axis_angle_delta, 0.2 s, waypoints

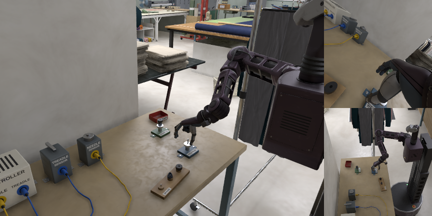R 437 5 102, 10 17 -98, 99 8 12, 59, tips 13 4 105, 19 75 105, 5 77 105, -8 34 56, -18 33 50. Base. Camera -49 740 667, 57 -69 -44, -76 -64 2

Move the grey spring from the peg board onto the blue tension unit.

position: -0.6 1.9 0.1; rotation: -0.41 -0.17 0.90 9.0; gripper: 4.1; thumb: 0.0 0.6 0.0; index: 0.1 -0.8 0.0; middle: 0.0 -1.0 0.0; ring: 0.0 0.0 0.0; little: 0.0 0.0 0.0
base: 0.0 0.0 0.0
